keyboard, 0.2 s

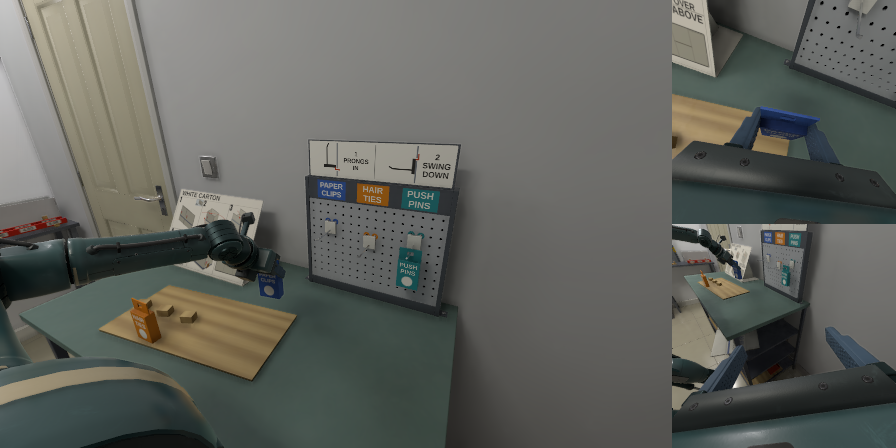R 454 279 -2, -37 28 88, 86 -26 45, 110. L -168 356 599, 20 71 67, 96 0 -29, 56. Base. Head 39 21. Camera 529, 0 36 93, 100 0 0

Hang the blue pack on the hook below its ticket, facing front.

L> d39 r11 w19 e5 x1
